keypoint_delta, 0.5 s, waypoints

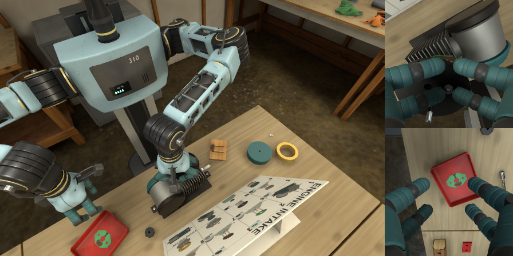R -310 507 150, 0 100 0, 54 0 -84, 41, tips 18 -29 131, 19 29 131, -19 28 131, -19 -29 131. L -81 544 238, 0 100 0, -100 0 -8, 7, tips 19 12 109, 19 -12 109, -19 -11 109, -19 12 109. Base. Camera 723, -5 79 61, 100 7 0

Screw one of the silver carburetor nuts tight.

R500500500497500504502500496t500500500i500500500m500500500r500500500 L496501501509499504495499496t500495500i500505500m500505500r500495500 B500500500
